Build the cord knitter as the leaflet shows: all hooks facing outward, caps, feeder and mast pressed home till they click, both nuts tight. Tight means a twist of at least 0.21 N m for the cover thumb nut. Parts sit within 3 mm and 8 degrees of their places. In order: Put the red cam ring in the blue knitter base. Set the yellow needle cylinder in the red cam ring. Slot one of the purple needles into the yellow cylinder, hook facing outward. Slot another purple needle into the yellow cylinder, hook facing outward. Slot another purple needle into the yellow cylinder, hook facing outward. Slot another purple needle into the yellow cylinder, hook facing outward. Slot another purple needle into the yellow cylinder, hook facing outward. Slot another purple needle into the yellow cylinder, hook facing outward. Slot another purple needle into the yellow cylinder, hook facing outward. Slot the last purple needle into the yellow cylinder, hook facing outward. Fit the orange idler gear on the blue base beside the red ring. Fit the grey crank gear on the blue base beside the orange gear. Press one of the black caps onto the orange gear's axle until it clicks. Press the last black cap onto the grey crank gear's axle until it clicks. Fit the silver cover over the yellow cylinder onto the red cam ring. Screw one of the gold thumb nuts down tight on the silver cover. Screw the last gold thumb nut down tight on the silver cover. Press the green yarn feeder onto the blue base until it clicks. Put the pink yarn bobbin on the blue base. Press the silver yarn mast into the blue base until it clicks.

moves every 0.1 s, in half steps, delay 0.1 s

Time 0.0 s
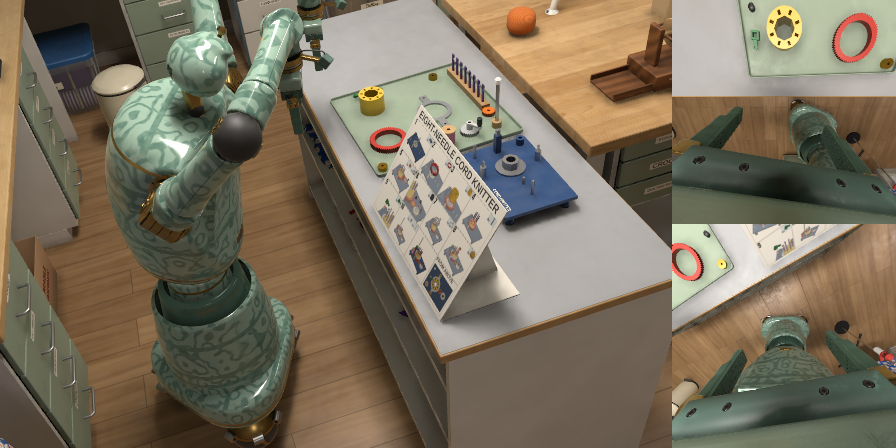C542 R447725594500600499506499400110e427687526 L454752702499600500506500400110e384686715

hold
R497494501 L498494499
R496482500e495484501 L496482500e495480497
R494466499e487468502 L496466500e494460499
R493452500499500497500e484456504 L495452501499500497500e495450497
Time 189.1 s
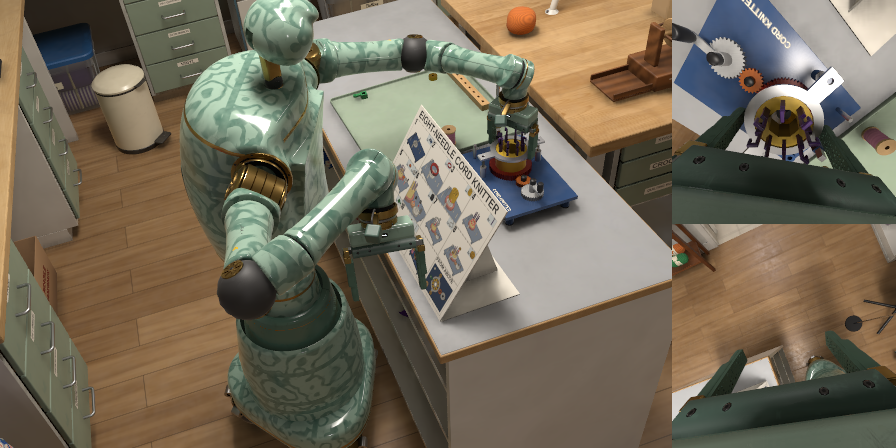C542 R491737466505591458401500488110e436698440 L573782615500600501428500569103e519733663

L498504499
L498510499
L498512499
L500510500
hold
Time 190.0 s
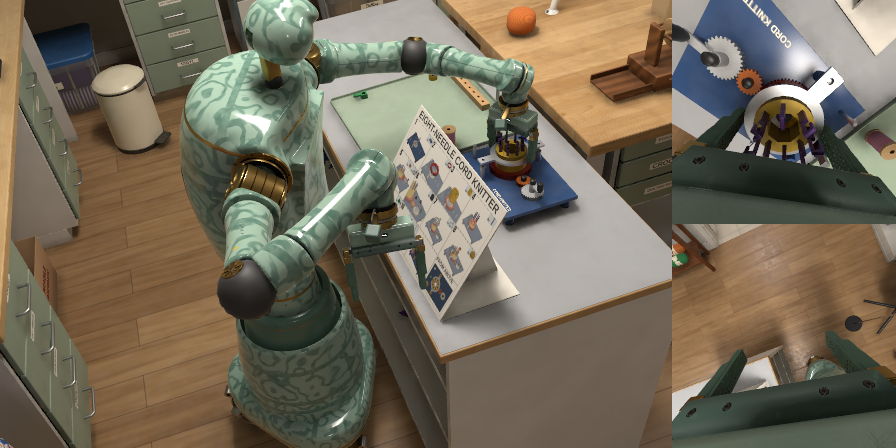C542 R491737466505591458401500488110e436698440 L573785615500600501428500569103e518735662

L500520500
L500512500
L498506499
hold
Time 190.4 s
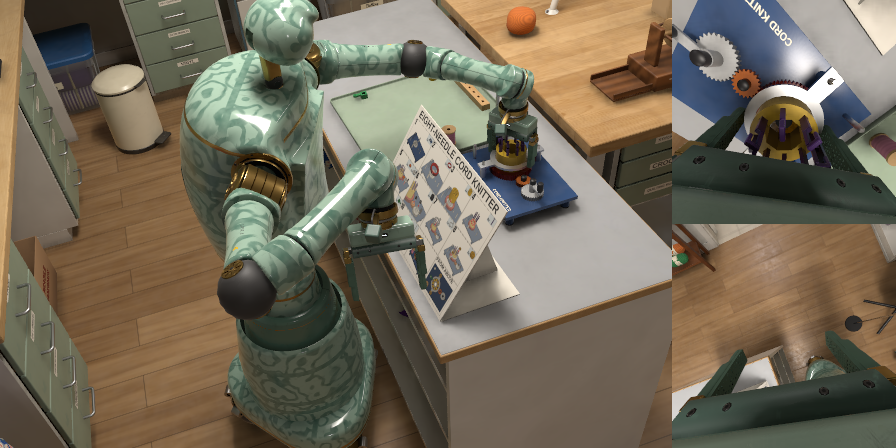C542 R491737466505591458401500488110e437698440 L573789615500600501428500569103e518737662

hold
L498502499500500500510
L498502499498500499506
hold
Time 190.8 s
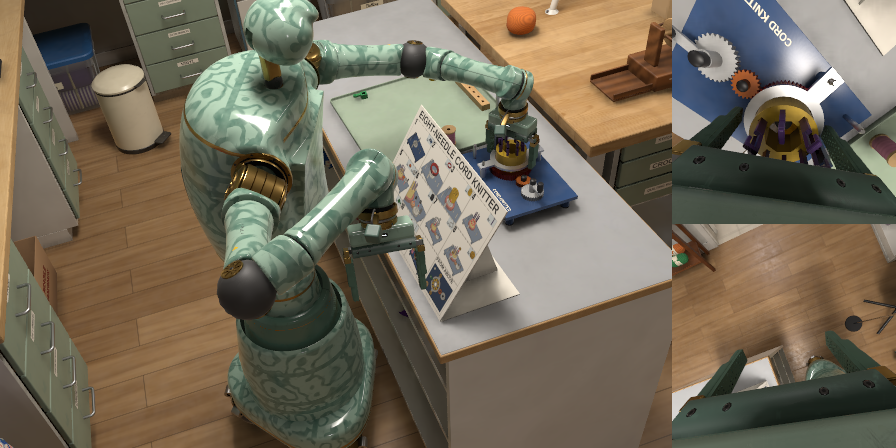C542 R491737466505591458401500488110e437698440 L573789615500600500428500569109e518737662

L499498502
hold
hold
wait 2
L500470500
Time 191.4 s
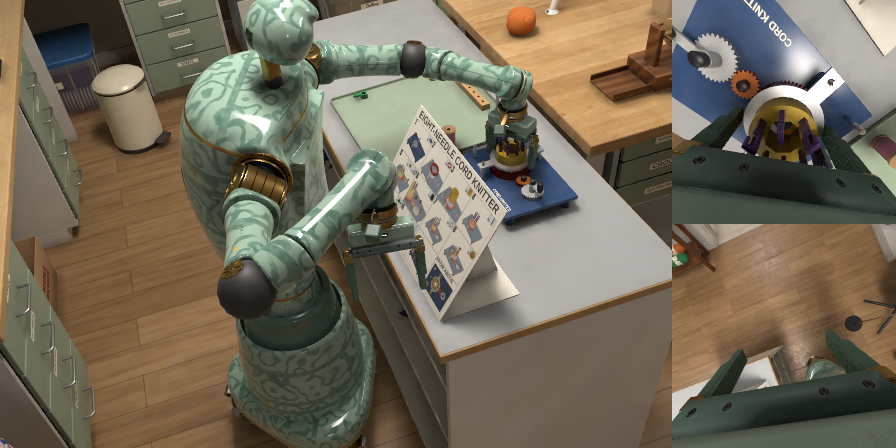C542 R491737466505591458401500488110e436698440 L573789615501600500428501569109e518737663

L499438502500498500500
L496414507500490500500
L493402517502478501500
L488406541502464501500
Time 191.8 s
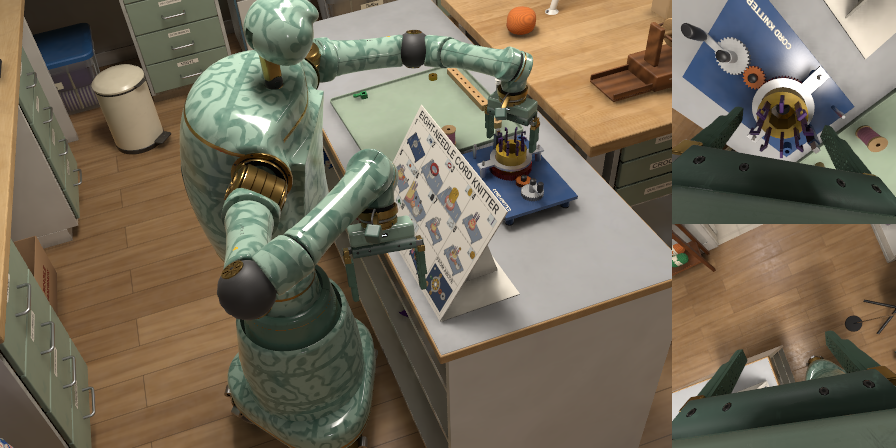C542 R491737466505591458401500488110e437698440 L572772617501600500422501563109e519727665

L480418567499454502500
L473442591499442502500
L469462609499430502500
L467482617499424502500
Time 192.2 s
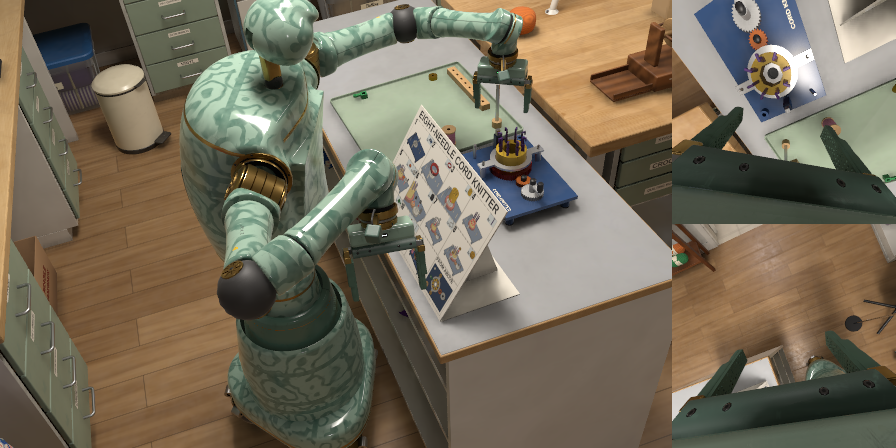C542 R491737466505591458401500488110e436698440 L567758636501600500403501524109e512717680

L466496619499418502460
L467506613499416502460
L467514608499416502460
L469518605499418502464
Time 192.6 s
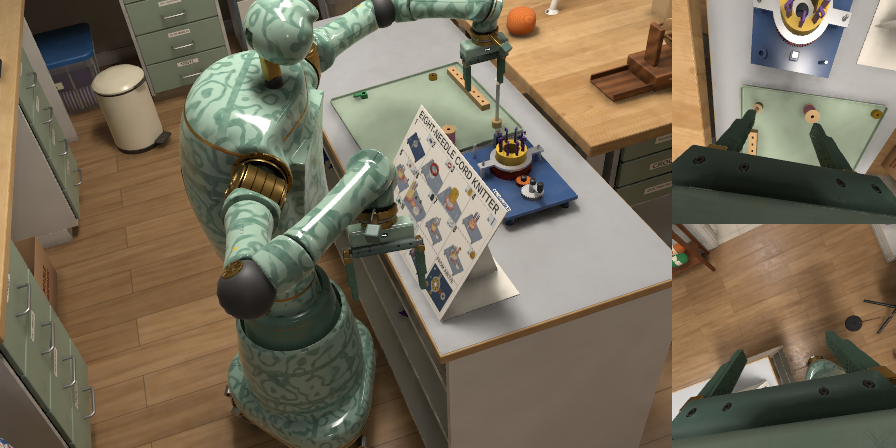C542 R491737466505591458401500488110e436698440 L560759661501600500408501461069e497715696

L471522601502418501500
L473524598502418501500
L472528597500416500500
L472530597500418500500
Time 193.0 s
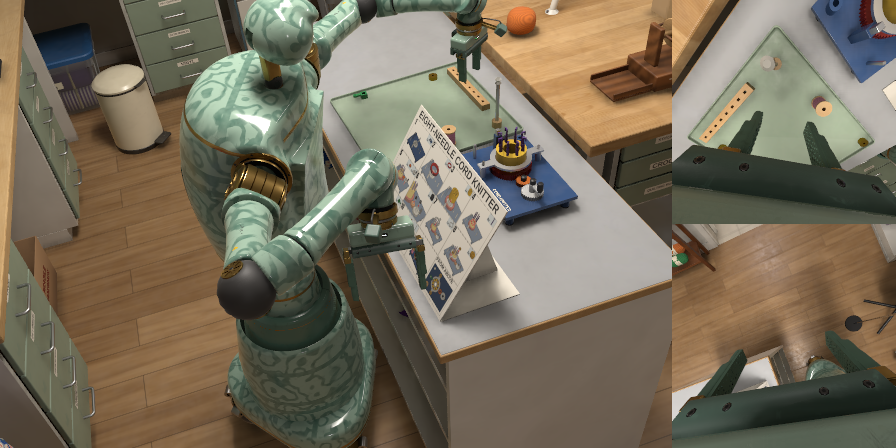C542 R491737466505591458401500488110e436698440 L554765683501600501450501413040e485716704

L472530597500420500500
L472534600500418500500
L472538600500418500500
L469544605500418500500
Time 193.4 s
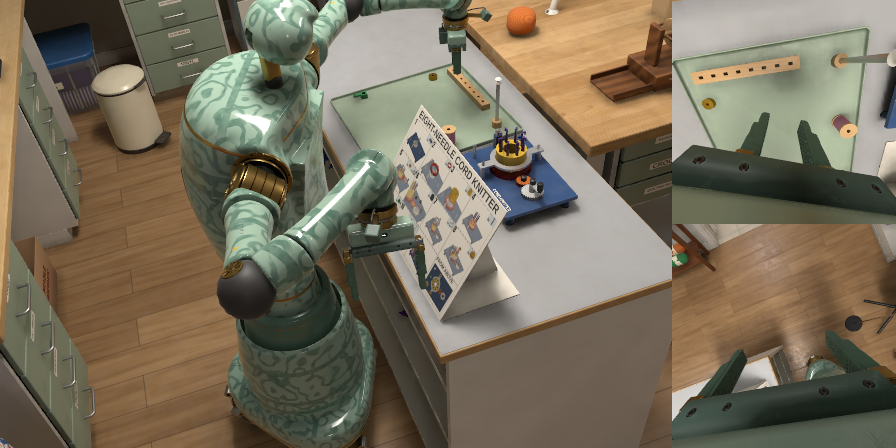C542 R491737466505591458401500488110e436698440 L548773705500600501511501401040e476717708

L469546605500422500500
L470550607500426500500
L470554607500432500500
L472558600501442498500
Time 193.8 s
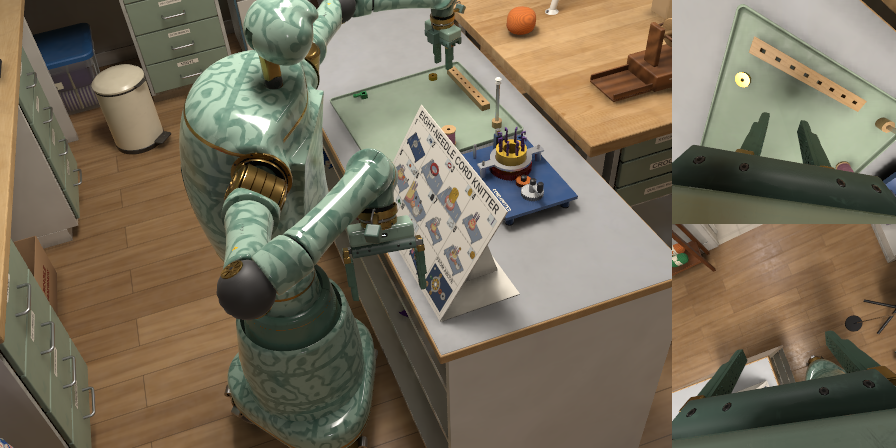C542 R491737466505591458401500488110e436698440 L542784729499600500564501423040e473718709

L476558590503454499500
L481550565503468499500
L490540538503482499500
L497522517501492498500
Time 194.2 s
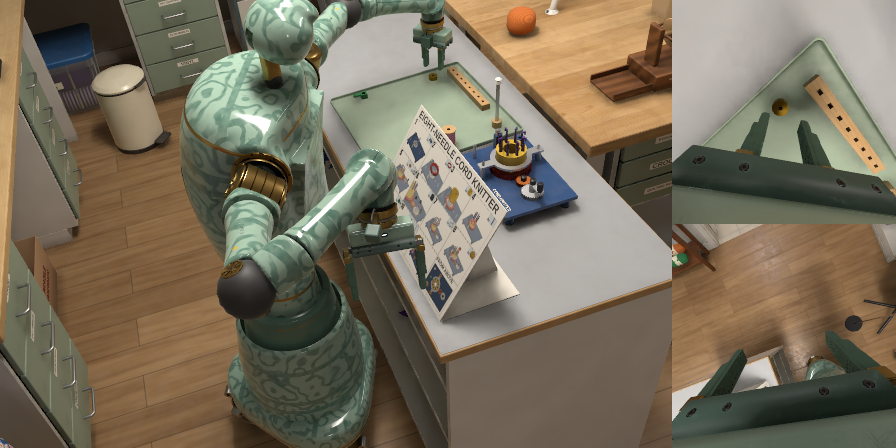C542 R491737467505591458401500488110e436698440 L537796744499600501582501443040e478722707

hold
hold
hold
hold
hold
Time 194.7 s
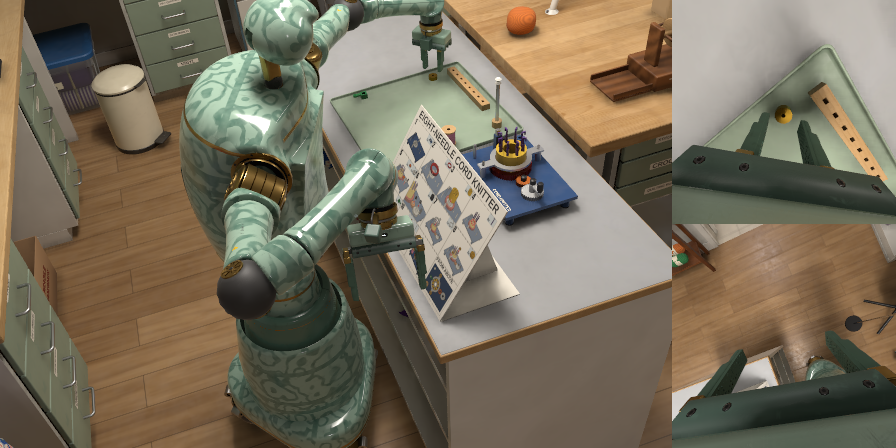C542 R491737466505591458401500488110e436698440 L537796745500600501583501444040e478723707

L498520499
L498538499501502503500
L498540499
L500530500500500500500
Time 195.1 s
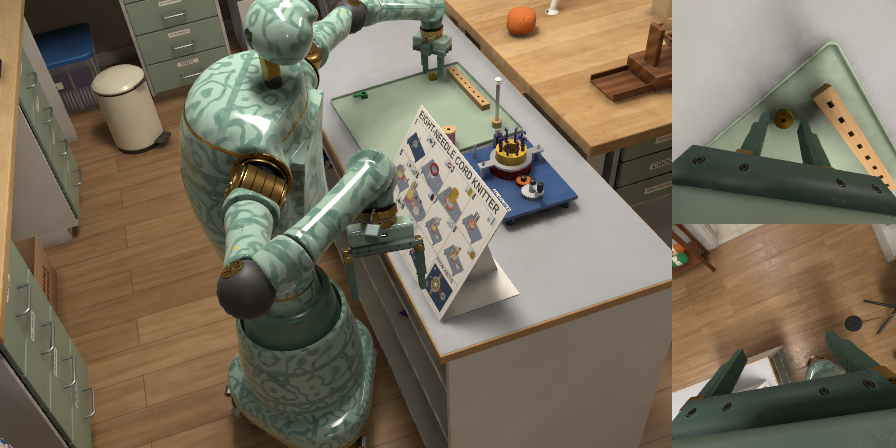C542 R491737467505591458401500488110e436698440 L537803744498600501582502443040e480725706

L499516502
L497504501
hold
hold
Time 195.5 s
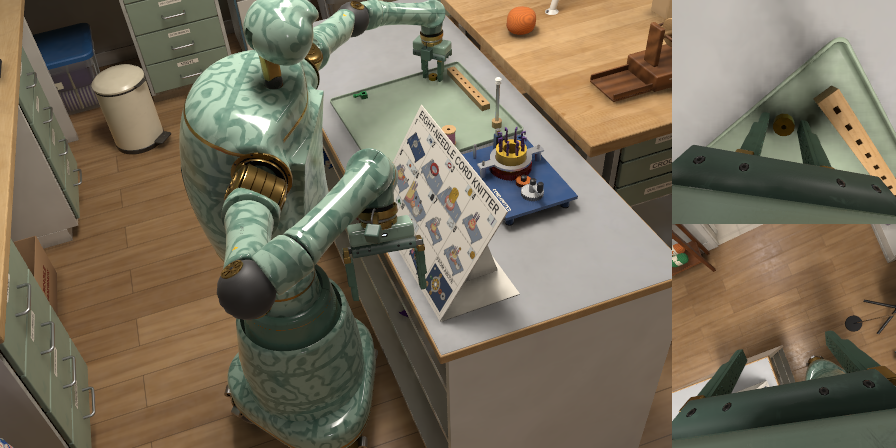C542 R491737466505591458401500488110e436698440 L537805744499600501583502444040e481726705

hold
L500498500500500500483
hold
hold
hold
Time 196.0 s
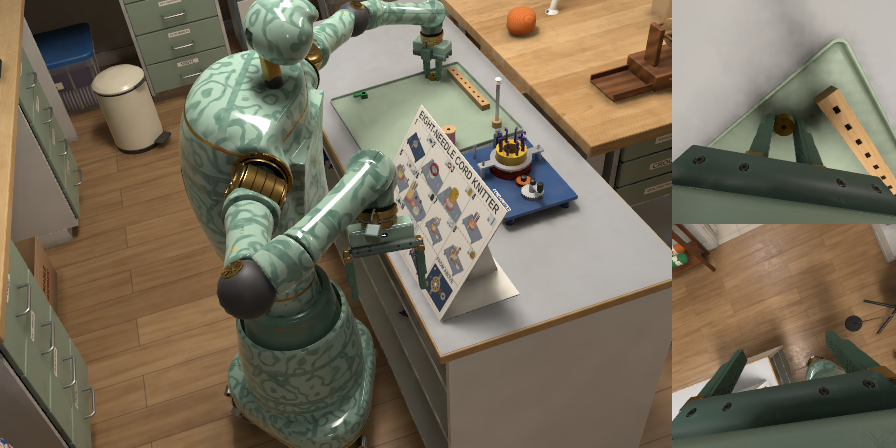C542 R491737466505591458401500488110e436698440 L537805744499600501583502444027e481726705

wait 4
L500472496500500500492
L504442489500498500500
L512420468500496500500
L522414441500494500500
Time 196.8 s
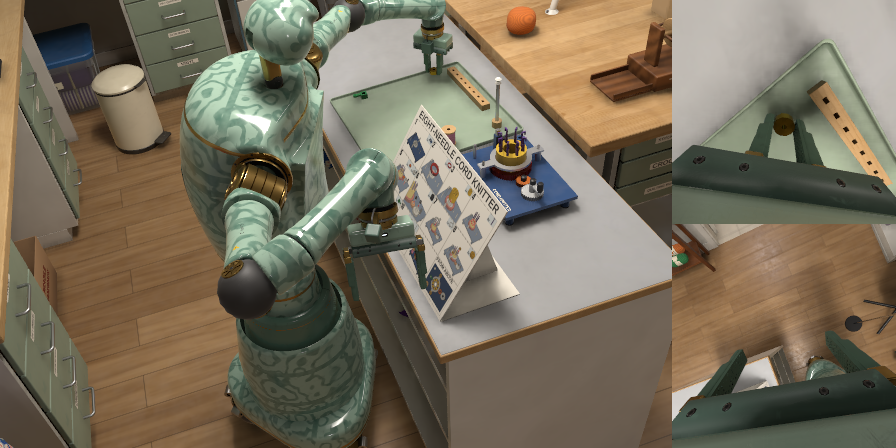C542 R491736467505590458401500488110e437698440 L539794741499600501583501445028e477721708

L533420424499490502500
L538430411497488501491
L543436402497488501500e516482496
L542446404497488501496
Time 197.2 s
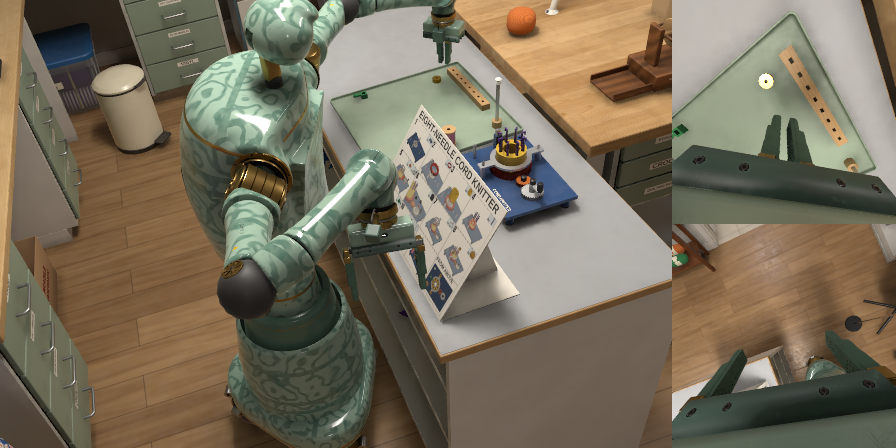C542 R491737467505590458401500488110e437698440 L547778722499600501588501452010e476717708

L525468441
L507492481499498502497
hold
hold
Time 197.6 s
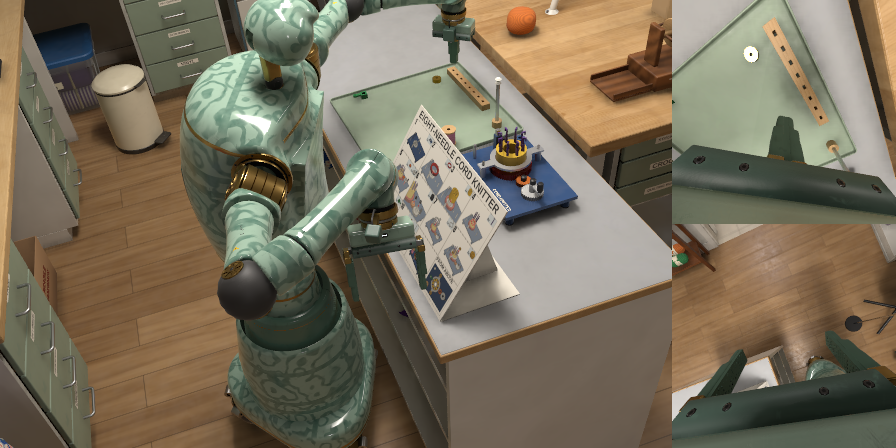C542 R491736467505590458401500488110e437698440 L550774715499600501589501455000e478716707

hold
L491508520500490500500
L480522546500478500500
L471542566500458500500
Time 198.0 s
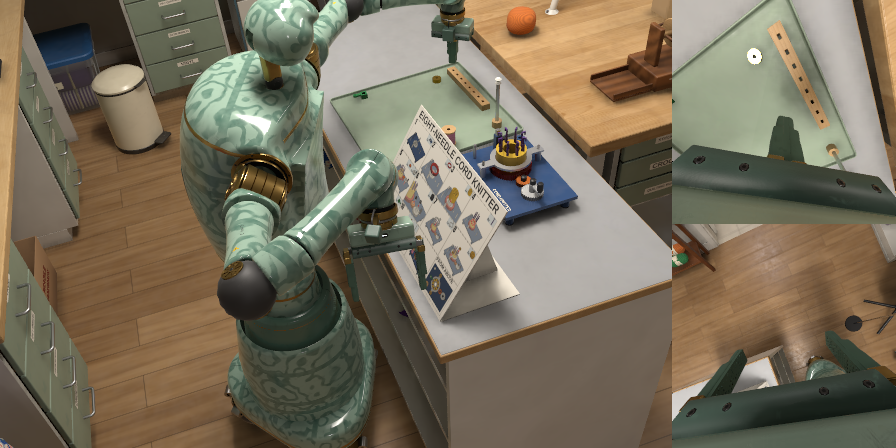C542 R491737466505591458401500488110e437698440 L548776720499600501593501463000e477717708

L467560576501440498500
L465568579501434498500
L469566572501440498540
L477556556501456498500
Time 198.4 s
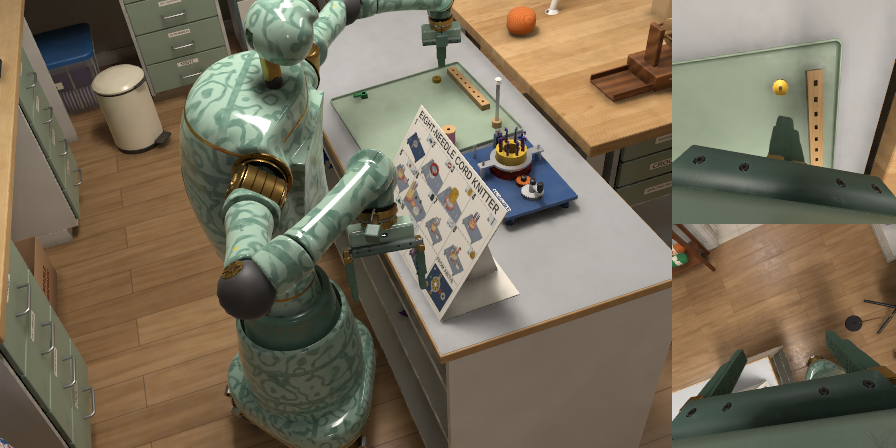C542 R491737466505591458401500488110e436698440 L541791736499600500600501508009e477720708

L485540533503476499500
L494520515503490499500
hold
hold
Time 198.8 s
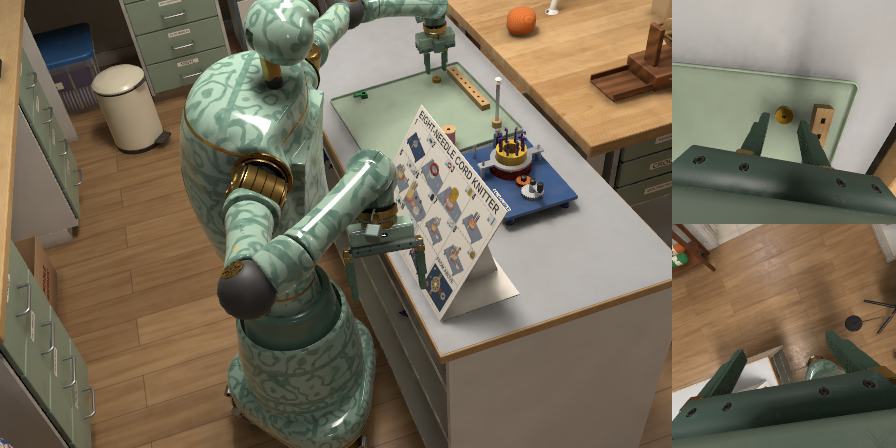C542 R491737466505591458401500488110e436698440 L539796741499600501598501519040e478722707

hold
hold
L501520498
L501538498498500499500
L501540498
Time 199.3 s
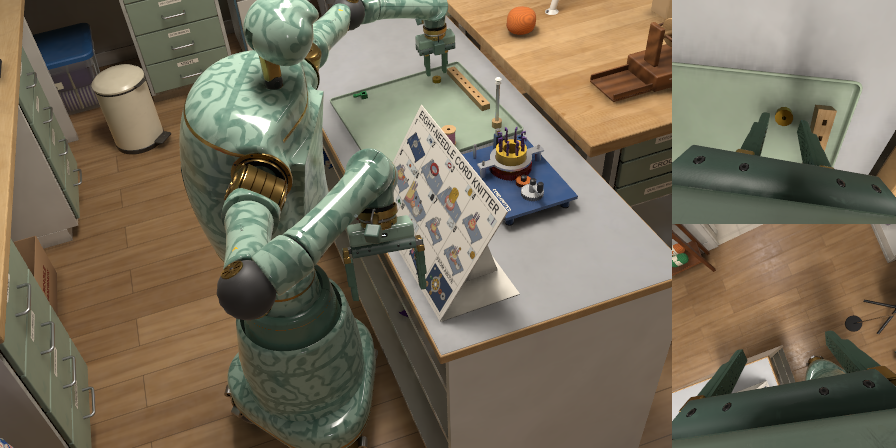C542 R491737466505591458401500488110e437698440 L539801740499600501598501519040e480723706

L500530500
L500514500
hold
hold
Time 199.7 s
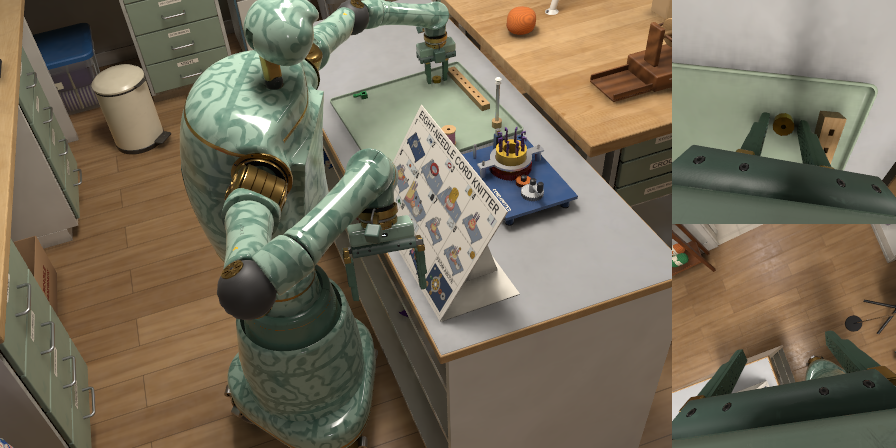C542 R491737466505591458401500488110e437698440 L540805740499600500598500519040e481725706

L497500501500500500477
hold
L500498500
hold
hold
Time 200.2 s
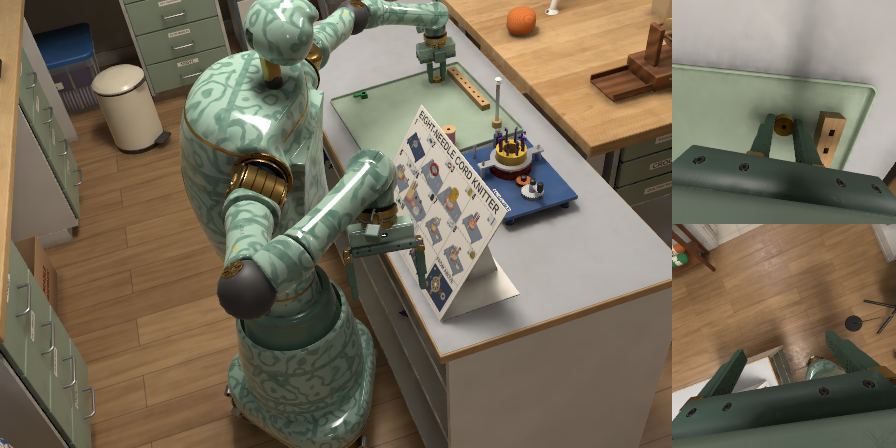C542 R491737466505591458401500488110e437698440 L540805740499600500598500519026e481725706

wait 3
L498472499
L501442494
L507416481500502500500
L513404466499504502500
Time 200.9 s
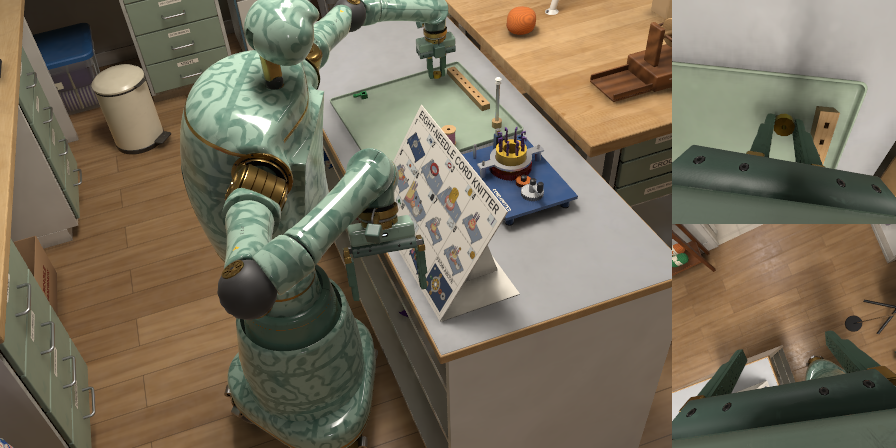C542 R491736467505590458401500488110e437698440 L540796739500600501598500519026e477721708

L522406446499504502500
L531416428499504502500
L537426413499504502500
L541440406498506499500
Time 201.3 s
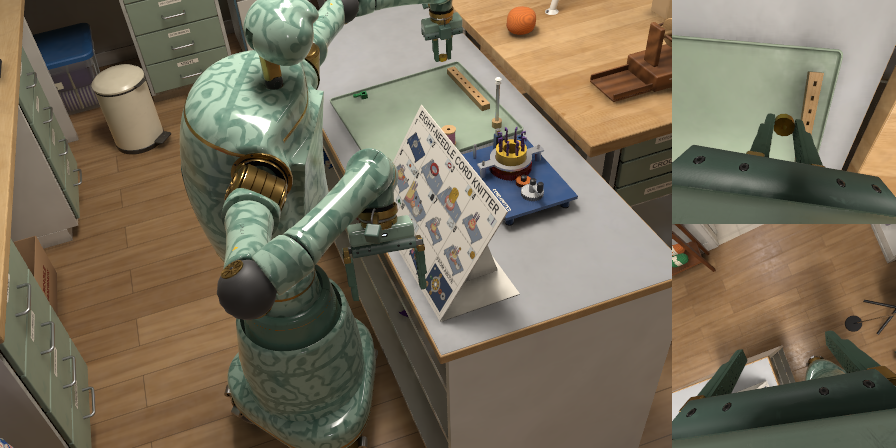C542 R491737466505590458401500488110e437698440 L546776726499600501599500516026e476717708

L545450399498506499500e535482488
L545458394499506502500e546482480
L546464393499506502500
L546474393498506499500
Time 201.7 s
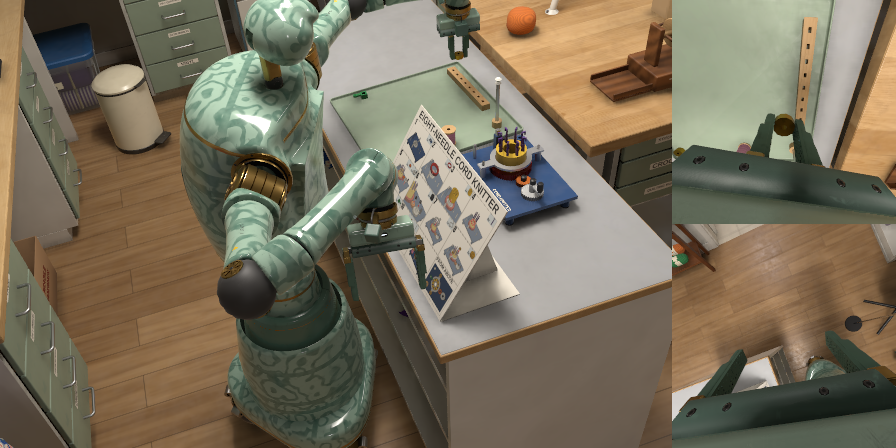C542 R491737466505590458401500488110e437698440 L555766704499600501599501511026e484714704

L548478389498508499500
L547484391500508500500
L547490391500506500500
L546494393498506499500
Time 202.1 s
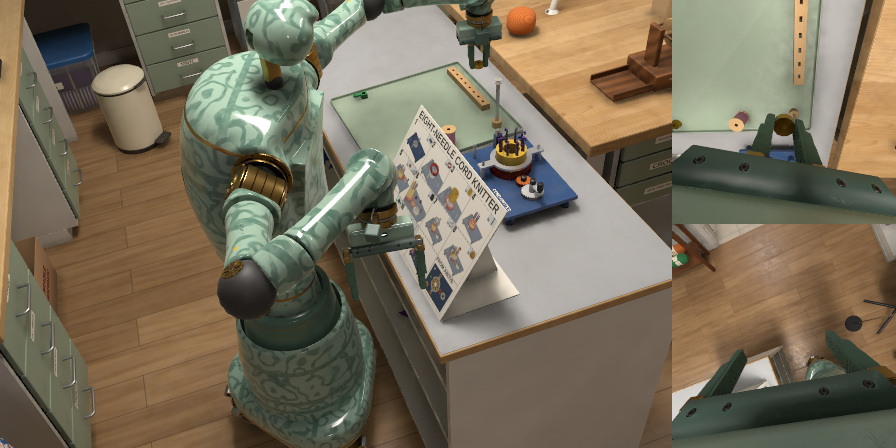C542 R491737466505590458401500488110e437698440 L566762680500600501600500506026e498712695

L546498393498506499500
L548502389498506499500
L547508391498506499500
L547514391501506498500
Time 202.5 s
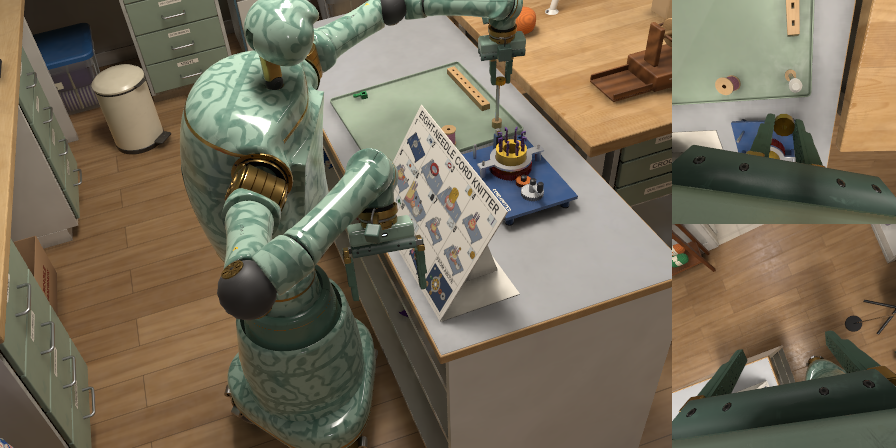C542 R491737467505590458401500488110e437698440 L577762655499600500600501502026e512711680

L545520394501506498500
L544526396
L542538404499504497500
L538548415499504497500
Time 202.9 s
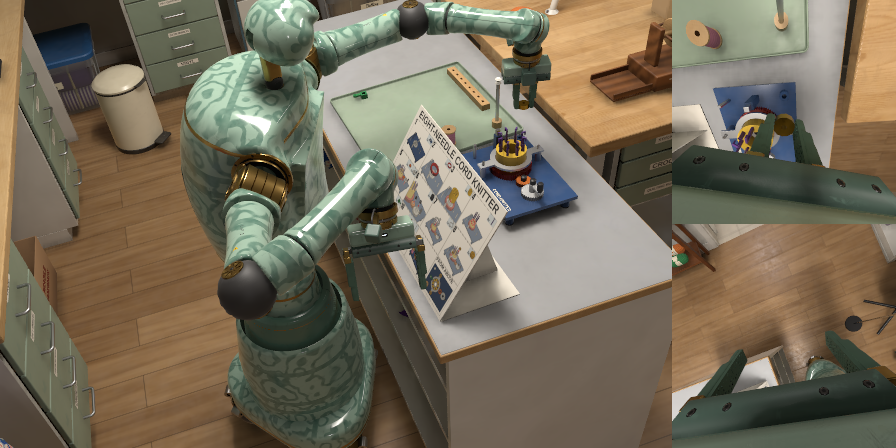C542 R491737466505590458401500488110e437698440 L587767632499600501600501498026e522714660

L526550443
L514548471
L505540491
L502530501
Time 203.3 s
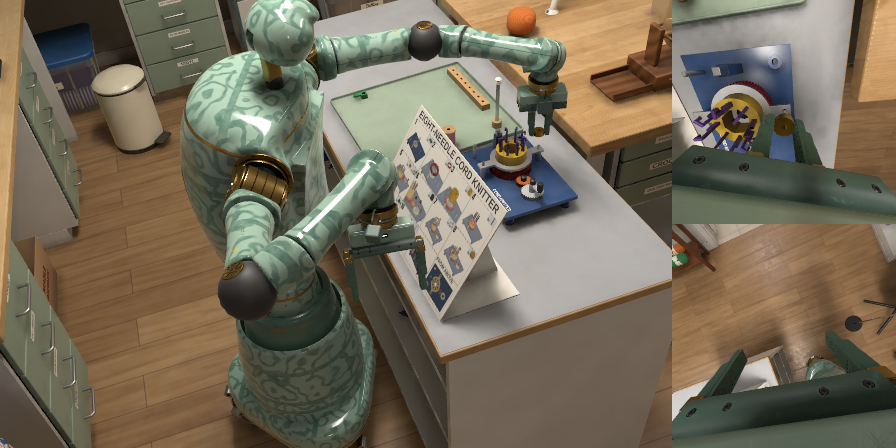C542 R491737466505591458401500488110e437698440 L591778621500600500600500497026e525720649

L499514502500502500500
L499504502
hold
hold
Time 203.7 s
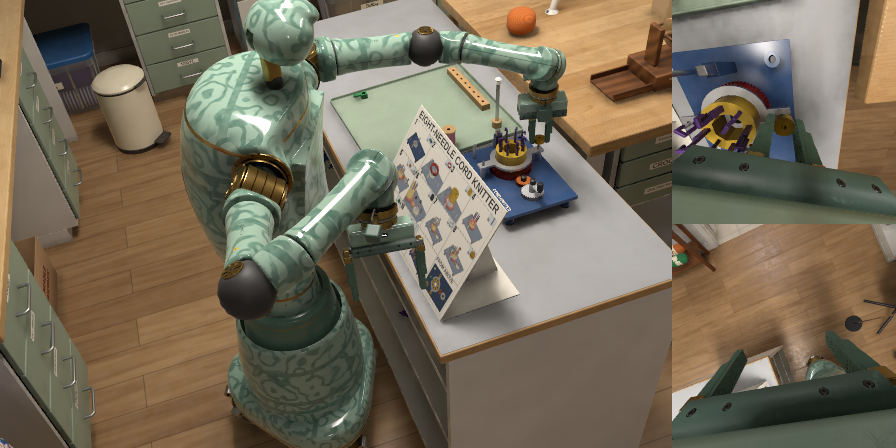C542 R491737466505591458401500488110e437698440 L592781621500600500600500496026e525721648

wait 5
L497498501
hold
L499498502
hold
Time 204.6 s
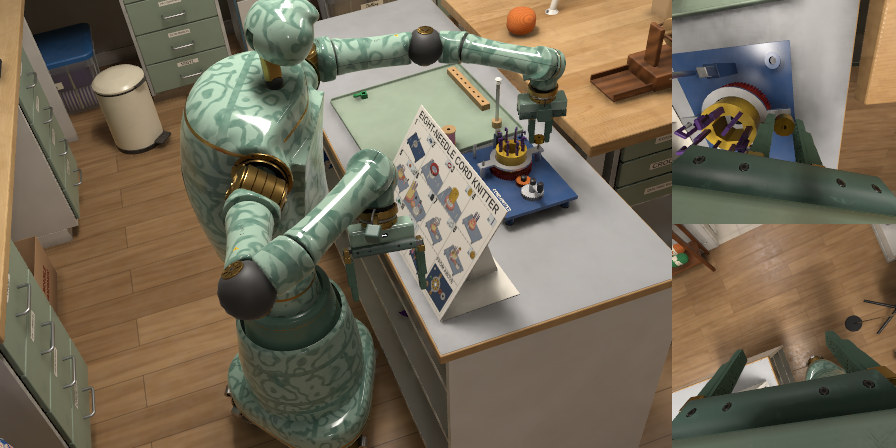C542 R491737466505591458401500488110e437698440 L591781621500600500600500496026e525721649

hold
L499506497
L499512497
L498512499
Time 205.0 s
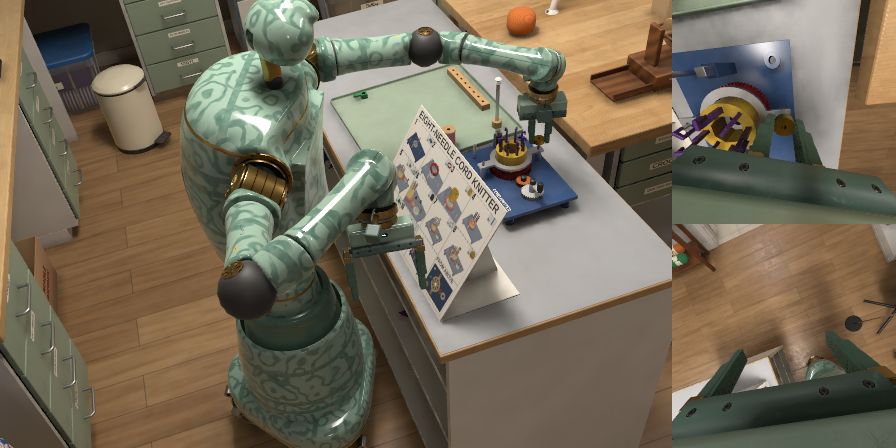C542 R491737466505591458401500488110e437698440 L591783621500600500600500496026e525722648

L500508500
L500504500
hold
hold
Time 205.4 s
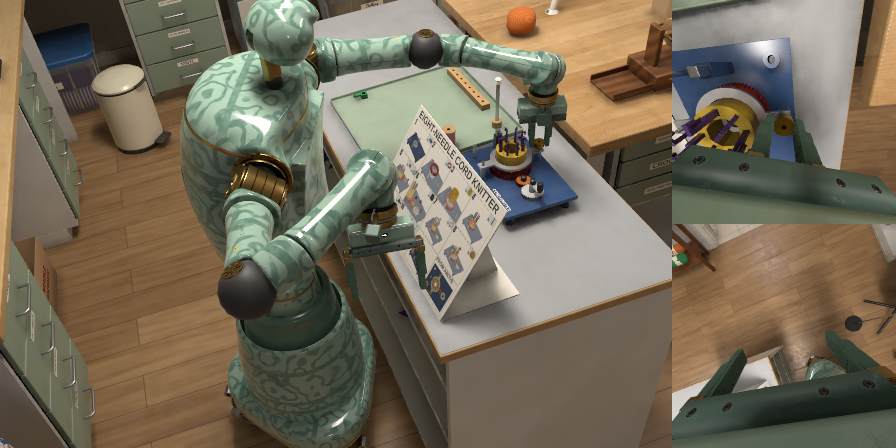C542 R491737466505591458401500488110e437698440 L591784621500600500600500496026e525722648

L499498502
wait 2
L500506500
L500514500
hold
